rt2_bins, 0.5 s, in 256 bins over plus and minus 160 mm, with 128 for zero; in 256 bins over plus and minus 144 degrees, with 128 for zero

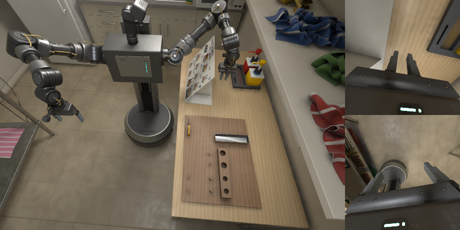R 512 -299 154, 0 0 -100, 0 -100 0, 110. L 106 608 102, 0 0 -100, 4 100 0, 24. Base. Camera 981 252 949, -55 0 -84, -2 100 2

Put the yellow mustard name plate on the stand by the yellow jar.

0 128 128 128 128 128 128 0 129 127 128 128 128 128 200 128 128 121
